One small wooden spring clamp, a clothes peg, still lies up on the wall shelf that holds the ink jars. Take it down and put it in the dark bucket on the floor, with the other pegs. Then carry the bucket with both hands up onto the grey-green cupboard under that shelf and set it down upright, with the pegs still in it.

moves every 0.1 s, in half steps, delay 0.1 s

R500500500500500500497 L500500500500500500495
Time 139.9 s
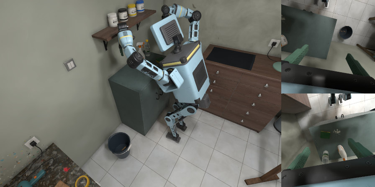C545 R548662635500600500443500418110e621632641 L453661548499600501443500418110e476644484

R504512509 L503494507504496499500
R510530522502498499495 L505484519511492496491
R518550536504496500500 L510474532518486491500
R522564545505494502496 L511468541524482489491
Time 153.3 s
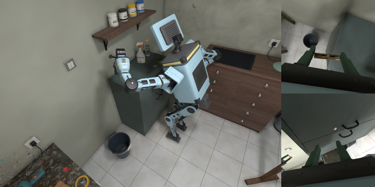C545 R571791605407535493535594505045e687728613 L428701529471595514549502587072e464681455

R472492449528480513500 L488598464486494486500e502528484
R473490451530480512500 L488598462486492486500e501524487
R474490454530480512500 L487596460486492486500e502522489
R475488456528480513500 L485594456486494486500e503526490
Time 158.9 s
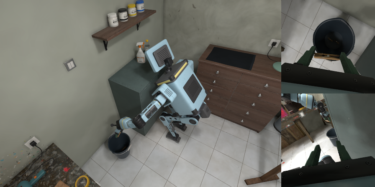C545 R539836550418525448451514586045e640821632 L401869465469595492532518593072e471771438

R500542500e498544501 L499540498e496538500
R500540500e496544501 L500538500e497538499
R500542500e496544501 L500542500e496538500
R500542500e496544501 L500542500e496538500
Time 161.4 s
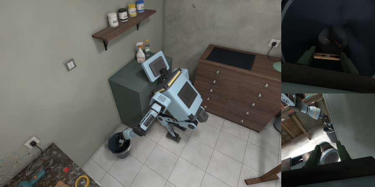C545 R539863550417524449451514586045e637853634 L399930467469595493533518593072e468825449

L495582504
L494566500499500503497
L494554500
L496542500
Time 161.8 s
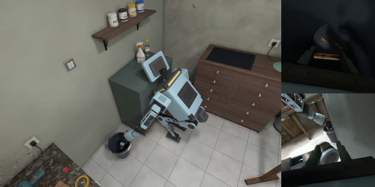C545 R539863550417524449451514586045e637853634 L398949467469595493533518593072e468843467

L496532501498500501514
L497516499
hold
L499500498
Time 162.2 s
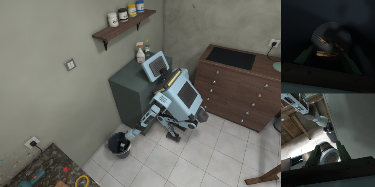C545 R539863550417524449451514586045e637853634 L398955468469595493533518593086e468847476

L500498500500502500497
L499480503503508501500
L498458505505516502497
L498436507508526503500
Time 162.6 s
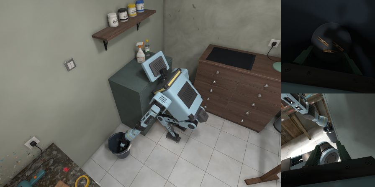C545 R539863550417524449451514586045e637853634 L397953468468594494535518592083e468845472

L501422513510532503497
L502424512512534504500
L506438515512536504497
L508456516512536504500
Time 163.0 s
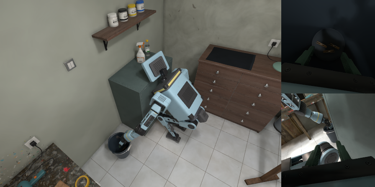C545 R539863550417524449451514586045e637853634 L397938470465593507554514583077e469832453

L510470515512536504497
L512478515513536506500
L516482515510536505497
L516484515510536505500
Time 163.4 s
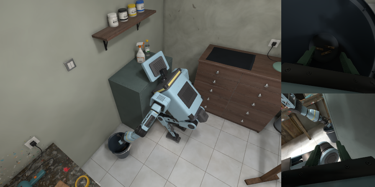C545 R539863550417524449451514586045e637853634 L399930473466591524574510566071e471827447

L515482516510536505497
L516484515510536505500
L516484515512534504497
L515486511510530505500
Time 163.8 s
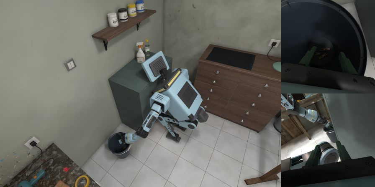C545 R539863550417524449451514586045e637853634 L403927477472588539589509545065e475827444

L512488508508524503497
L507494506503514503500
L501498504501506502497
L501500502
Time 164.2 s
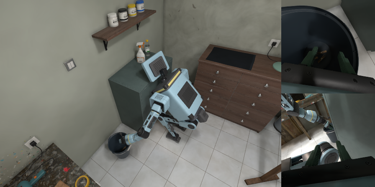C545 R539863550417524449451514586045e637853634 L405924479477585548595509529059e477829443

L500500500500500500497
hold
L500500500500500500497
R500490500e497492503 L500490500e498492501
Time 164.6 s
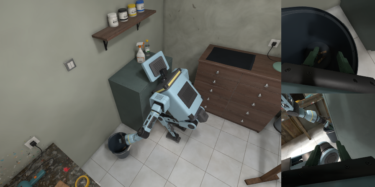C545 R539863550417524449451514586045e637853634 L406924479477584549595509528053e477829443

R502474499e494478507 L498474501e503478501
R502458499e492466507 L497456499e506466500
R500450500e490460508 L500450500e507460497
R498450501e490458508 L501450502e508460499
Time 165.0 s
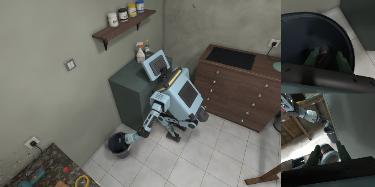C545 R540858549417524449451514586045e636849635 L405919479477584549595509528050e477824443

R500460500e494456507 L501460502e507468506
R500474500e499458503 L502476499e506480515
R500492500 L502494499
hold
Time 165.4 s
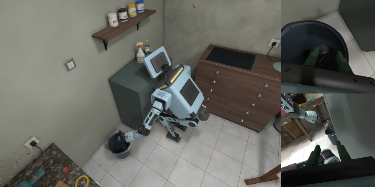C545 R539849550417524449451514586045e635840636 L405910479477584549595509529050e479817444

hold
hold
hold
L519500506
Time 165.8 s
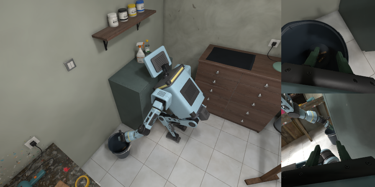C545 R539849550417524449451514586045e635839636 L406910479477585548595509529050e479817445

L543502511
L561504515
L570506520
L560518518
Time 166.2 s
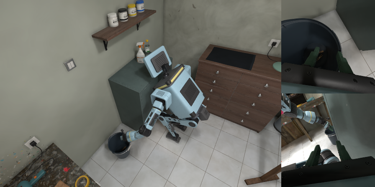C545 R539849550417524449451514586045e635839636 L413911481477585548595509528050e482814440

L541534512
L518554508
L503564503500500500497
L496558501
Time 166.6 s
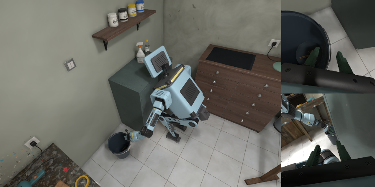C545 R539849550417524449451514586045e635839636 L423918484477584549595509528050e486817439

L496544500
L498524501
hold
hold
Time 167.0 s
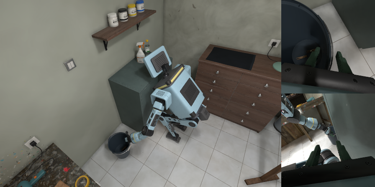C545 R539849550417524449451514586045e635839636 L422928484478584549595509528047e488826447

L502500499500500500460
L502500499500500500460
L500500500500500500460
hold
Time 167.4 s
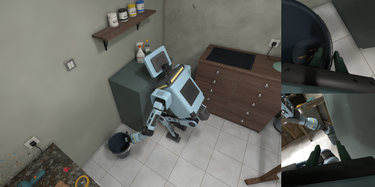C545 R539849550417524449451514586045e635839636 L422928484477584549595509528026e488826446

hold
hold
L500498500499500498500
hold
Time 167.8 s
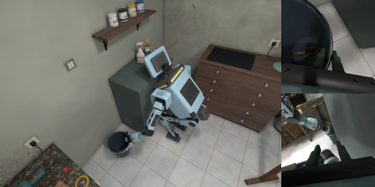C545 R539849550417524449451514586045e635839636 L422928484477584549595509529020e488826447

hold
R488508490503500497500 L525500493500506500500
R475514480508502493500 L553502486500514500500
R469518475510502492500 L575502478500520500500
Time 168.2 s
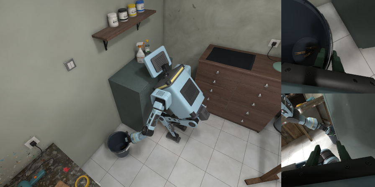C545 R538850549417525449451514586045e633840635 L424928484478584549596509527020e489826446

R468522472512502491500 L588500473499524498500
R462526467513504489500 L594500473499526498500
R457526465514504486500 L593500473501526497500
R456528463516504485500 L592500471502528499500
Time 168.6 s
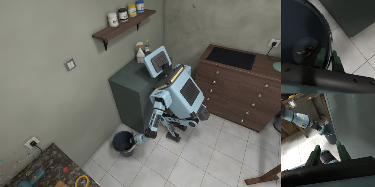C545 R531854543418535454454509588045e623848627 L442928479487585552599509510020e496822437

R456528463517504487500 L590498472500526500500
R456528463515504488500 L588498473500526500500
R455528466515504488500 L584498472502526499500
R455528466514504486500 L583498471500526500500
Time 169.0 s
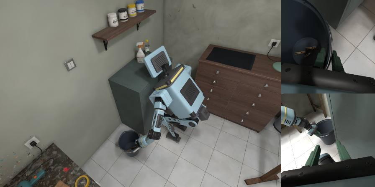C545 R521861534421548461458504591045e610854615 L462928473498585553599509489020e504818431

R457526465514504486500 L584498472499526498500
R459528466517504487500 L580498474502526499500
R462530467517504487500 L580500474502528499500
R463530471515504488500 L577498473499528498500
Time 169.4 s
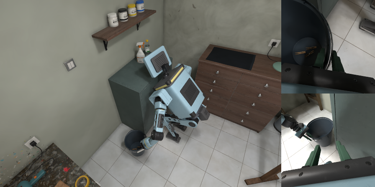C545 R512867527425559470461497592045e598856602 L479928467509584553595509470020e511814427

R464532473514504486500 L575498473499526498500
R467534476510502488500 L574498474499526498500
R472536477505498490500 L574498474500526500500
R475540480501496491500 L572498475502526499500
